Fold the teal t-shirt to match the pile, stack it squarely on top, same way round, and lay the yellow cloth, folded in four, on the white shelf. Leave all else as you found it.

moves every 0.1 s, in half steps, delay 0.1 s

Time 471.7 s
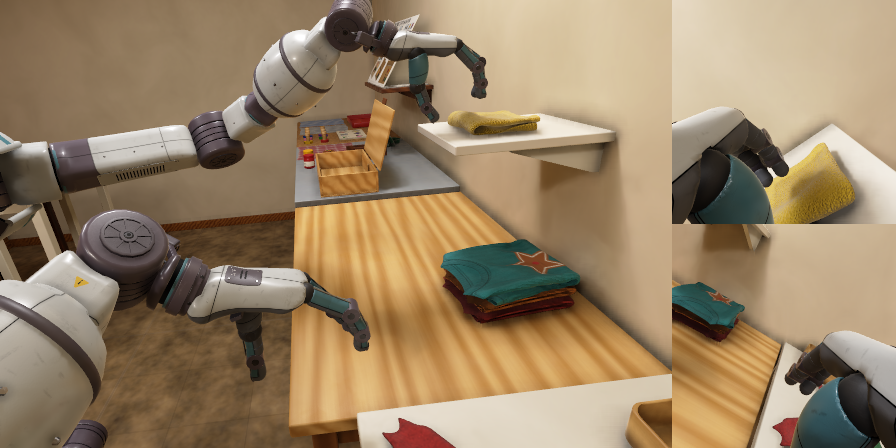C523 R482590355530595508595469508119t521486652i530630653m506631654e404566239 L555528453541591502409541496074t522489653i530395655m506395655e421546497

L484478512500500506500
L484478512500502508500
L484478514500502508500
L484480514500502508500
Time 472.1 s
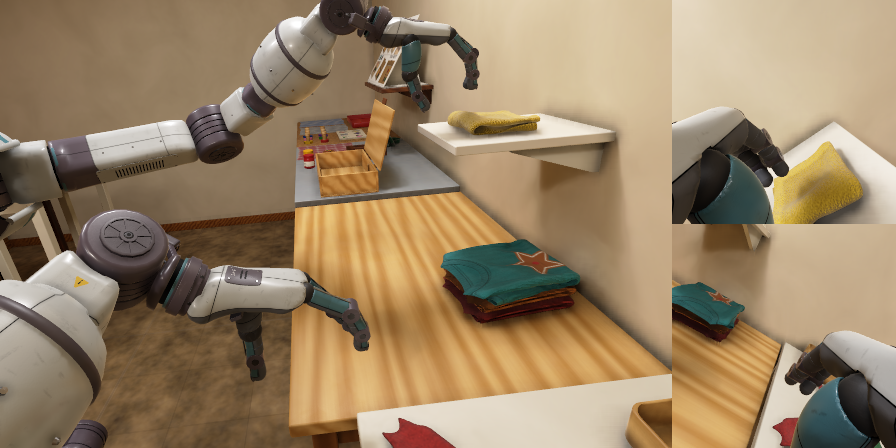C523 R482590355530595508595469508119t521486652i530630653m506631654e404566239 L551523456535594501407535497074t522489653i530395655m506395655e421543498

L484482516500502506500e496476508
L486484518500502506500
L486484520500502506500
L488486518500502506500
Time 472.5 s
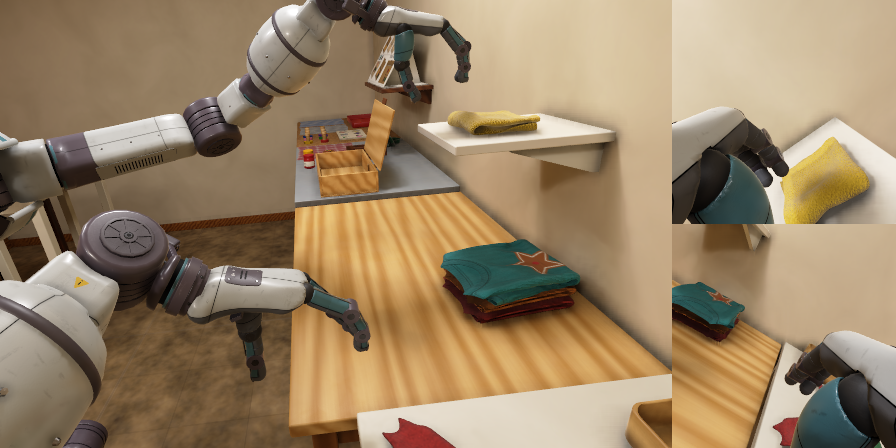C523 R482590355530595508595469508119t521486652i530630653m506631654e404566239 L548519460531595501405531498074t522489653i530395655m506395655e420539500

L488486518500502506500
L488486518500502506500
L490488518500500506500
L492490518500500506500
